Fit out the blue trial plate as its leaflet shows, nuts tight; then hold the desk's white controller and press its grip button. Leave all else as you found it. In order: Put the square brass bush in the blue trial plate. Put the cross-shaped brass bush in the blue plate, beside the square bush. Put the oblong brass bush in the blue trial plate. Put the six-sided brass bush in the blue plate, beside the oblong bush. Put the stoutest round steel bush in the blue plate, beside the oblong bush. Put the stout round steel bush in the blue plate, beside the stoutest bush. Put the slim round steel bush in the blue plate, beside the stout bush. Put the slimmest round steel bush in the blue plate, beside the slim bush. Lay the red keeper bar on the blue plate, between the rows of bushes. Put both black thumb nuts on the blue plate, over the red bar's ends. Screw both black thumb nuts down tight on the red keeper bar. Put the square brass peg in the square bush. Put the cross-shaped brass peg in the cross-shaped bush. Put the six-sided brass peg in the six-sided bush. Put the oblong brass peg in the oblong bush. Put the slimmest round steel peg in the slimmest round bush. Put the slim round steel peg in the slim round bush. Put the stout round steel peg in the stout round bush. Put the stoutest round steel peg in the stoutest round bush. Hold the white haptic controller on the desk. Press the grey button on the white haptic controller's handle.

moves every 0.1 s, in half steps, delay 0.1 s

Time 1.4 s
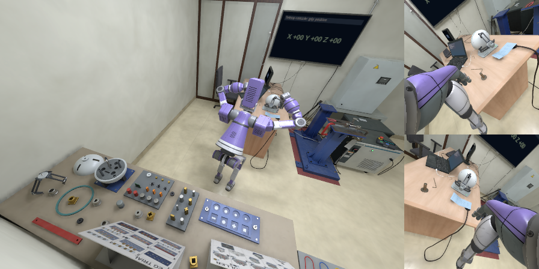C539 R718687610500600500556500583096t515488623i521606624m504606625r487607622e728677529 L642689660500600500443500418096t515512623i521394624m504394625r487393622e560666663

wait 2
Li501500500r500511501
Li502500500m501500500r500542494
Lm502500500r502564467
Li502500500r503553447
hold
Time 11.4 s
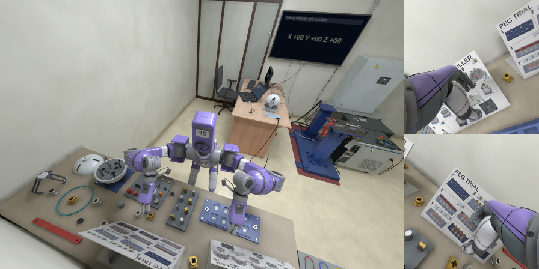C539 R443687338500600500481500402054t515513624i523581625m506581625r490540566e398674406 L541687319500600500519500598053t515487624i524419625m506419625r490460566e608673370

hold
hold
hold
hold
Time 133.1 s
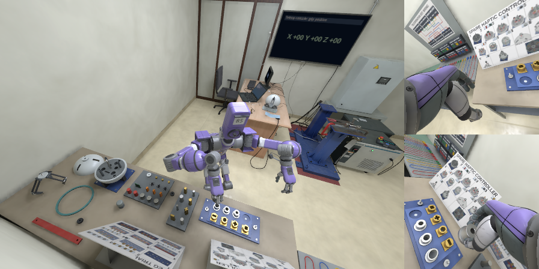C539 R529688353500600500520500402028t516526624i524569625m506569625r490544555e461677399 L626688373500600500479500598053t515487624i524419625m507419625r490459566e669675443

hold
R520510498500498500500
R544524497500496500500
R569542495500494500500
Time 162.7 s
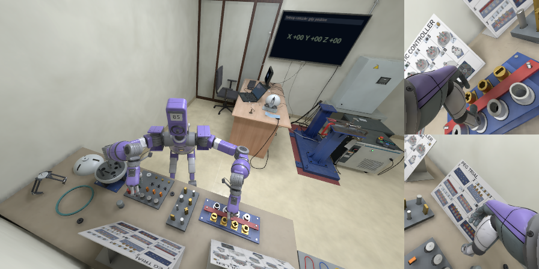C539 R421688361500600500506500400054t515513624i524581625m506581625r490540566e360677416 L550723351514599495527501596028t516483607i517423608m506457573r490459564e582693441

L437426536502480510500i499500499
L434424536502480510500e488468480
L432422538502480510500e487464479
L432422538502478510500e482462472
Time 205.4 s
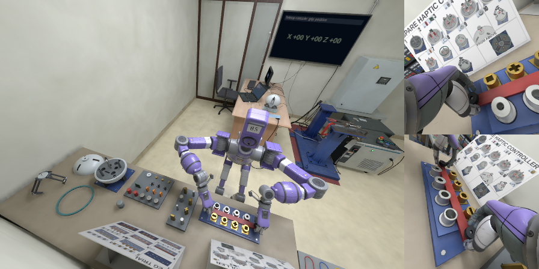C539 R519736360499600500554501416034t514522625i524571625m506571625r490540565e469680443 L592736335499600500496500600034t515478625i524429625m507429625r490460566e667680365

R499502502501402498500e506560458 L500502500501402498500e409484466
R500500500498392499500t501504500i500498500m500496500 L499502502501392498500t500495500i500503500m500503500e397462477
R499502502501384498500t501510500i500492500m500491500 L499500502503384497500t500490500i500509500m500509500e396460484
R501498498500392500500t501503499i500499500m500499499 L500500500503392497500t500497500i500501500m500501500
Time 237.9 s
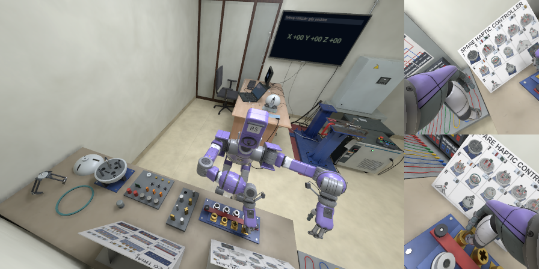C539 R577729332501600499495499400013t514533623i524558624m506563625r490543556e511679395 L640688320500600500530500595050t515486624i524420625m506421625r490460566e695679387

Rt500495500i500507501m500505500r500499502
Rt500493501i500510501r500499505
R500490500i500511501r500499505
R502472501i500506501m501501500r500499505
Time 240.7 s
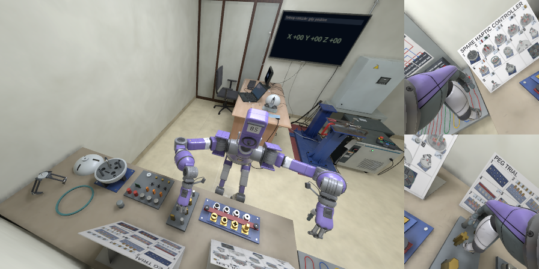C539 R486720352500600500469500405039t515520624i524573625m506574625r490540566e468683446 L640688320500600500530500595050t515486624i524420625m506421625r490460566e695679387

hold
R502512501t500502500i500499500m500499500
R502526501t500507499i500497499m500497499r500500499
R502536501t500502500i500499500m500499500r500500501
R500536500500498500500t500506499i500497499m500497499r500500499
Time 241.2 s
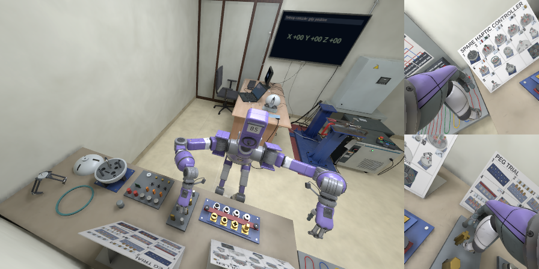C539 R487724352500600500469500405032t515524624i524571625m506572625r490540565e468685446 L640688320500600500530500595050t515486624i524420625m506421625r490460566e695679387

R500534500t500502501i500497501m500496501r500500501
R500528500t500507500i500491500m500490500
R502516501t500509501i500490501m500489501
R500506500t500503500i500496500m500497500
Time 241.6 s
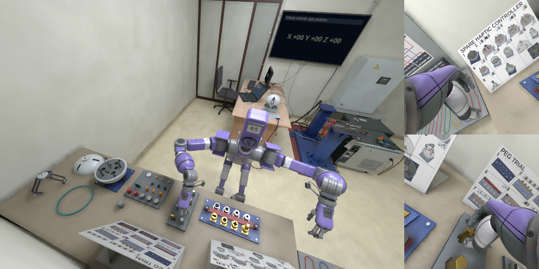C539 R487730352500600500469500405023t515528624i524566625m506566625r490540566e467687447 L640688320500600500530500595050t515486624i524420625m506421625r490460566e695679387

Rt500507498i499498499m500498498r500500498
Rt501514494i499495497m500495496r500500497
Rt502519493i499492497m500491496
Rt501513496i499493498m500493498r500500497
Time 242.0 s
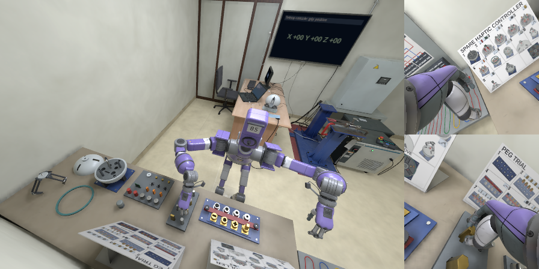C539 R487730352500600500469500405015t515533623i524563625m506564624r490540564e467687447 L640688320500600500530500595050t515486624i524420625m506421625r490460566e695679387

Rt501509498m500495499r500500497
hold
R500496500t501510497m500495498r500500497
R500486500i499493499
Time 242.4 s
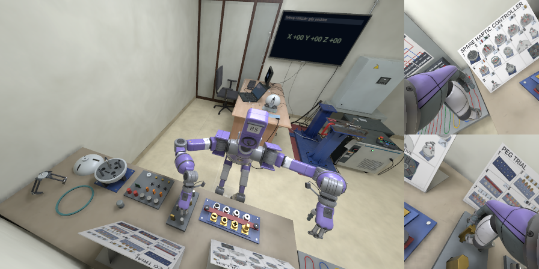C539 R487730352500600500469500405012t516535623i524562625m506562624r490540561e468687446 L640688320500600500530500595050t515486624i524420625m506421625r490460566e695679387

R500472500
R500462500t501512496i499493498m500494498r500501497
R500456500e501480498
R500446500t501514495i498492497m500493497e505478494
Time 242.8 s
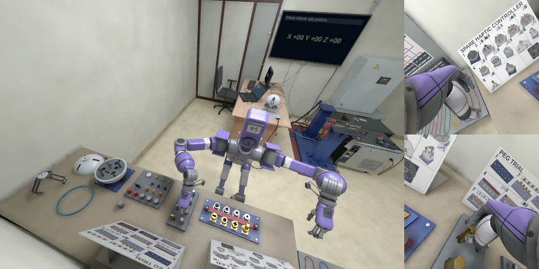C539 R487725352500600500469500405012t516535623i524562625m506562624r490541558e468685446 L640688320500600500530500595050t515486624i524420625m506421625r490460566e695679387

R501434498t501516494m500492497r500501499e505476494
R506430499t501517494i498491497e507474488
R513432497m500491497r500502499e509472486
R524452496t502517494i498490497e508478484
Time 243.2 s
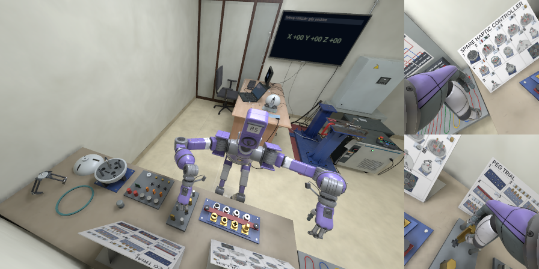C539 R487712352500600500469500405011t515536623i524562625m506562625r490542556e469680444 L640688320500600500530500595050t515486624i524420625m506421625r490460566e695679387

R528478495e507486485
R519494495
hold
hold
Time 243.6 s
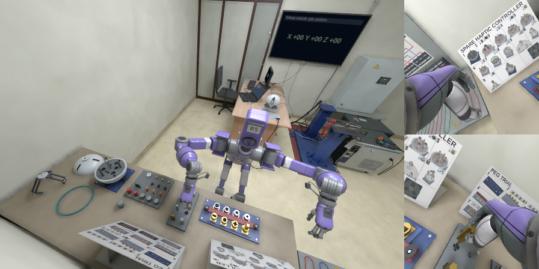C539 R492707351500600500469500405011t516536623i524561625m506561625r490544556e470678442 L640688320500600500530500595050t515486624i524420625m506421625r490460566e695679387

hold
R521500497
R546500491
R577500486
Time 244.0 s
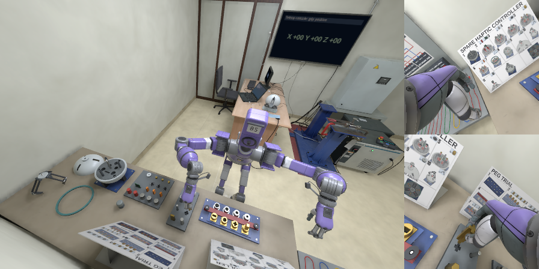C539 R495707351500600500469500405011t516536623i524561625m506561625r490544556e471677440 L640688320500600500530500595050t515486624i524420625m506421625r490460566e695679387

R596500481497500500500
R608500480e532476443
R610500480
R613498479
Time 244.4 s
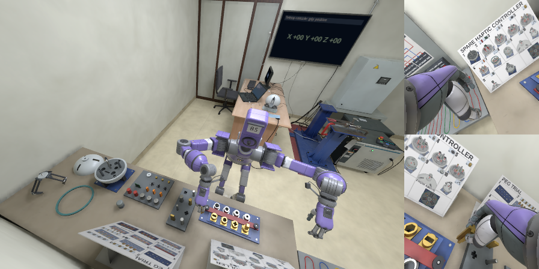C539 R516708347500600499469499405011t516536623i524561625m506561625r490544556e477673429 L640688320500600500530500595050t515486624i524420625m506421625r490460566e695679387

R614500478498500499500
R613500479
R613500479497500497500e562480435
R614498478e572476435
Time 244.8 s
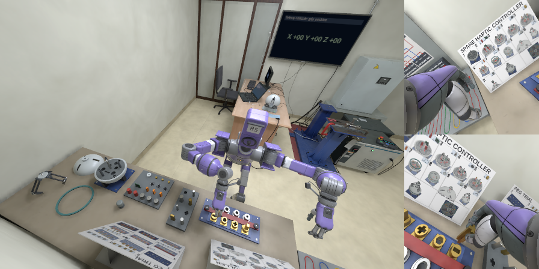C539 R539708342501600498469498405011t516536623i524561625m506561625r490544556e488670415 L640688320500600500530500595050t515486624i524420625m506421625r490460566e695679387

R612502478e577478439
R595518483
R573532488497500500500
R539540494
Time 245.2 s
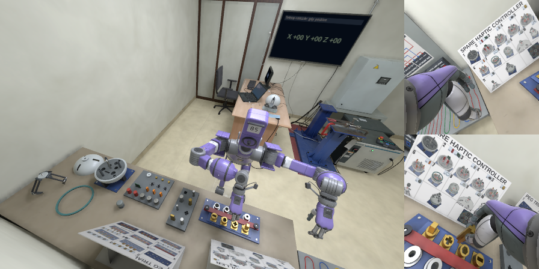C539 R559711338501600497469497405011t516536623i524561625m506561625r490544556e501668404 L640688320500600500530500595050t515486624i524420625m506421625r490460566e695679387

R517540498
R503526500
hold
hold
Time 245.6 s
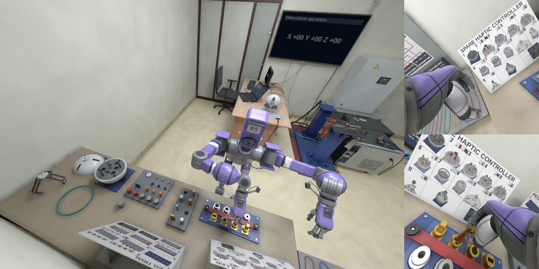C539 R561717338501600496469497405011t516536623i524561625m506561625r490544556e502671402 L640688320500600500530500595050t515486624i524420625m506421625r490460566e695679387

hold
R499506502499502502500
R500512503497502500500
R502516501
R500514500
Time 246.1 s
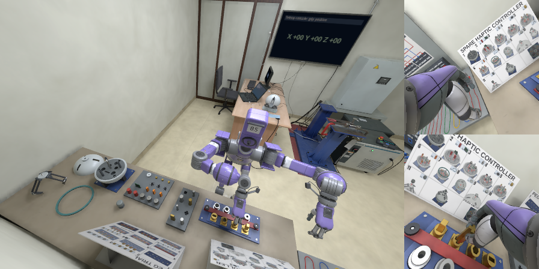C539 R561719338501600495468496405011t516536623i524561625m506561625r490544556e502672402 L640688320500600500530500595050t515486624i524420625m506421625r490460566e695679387

R500512500
R500510500
R500506500
hold
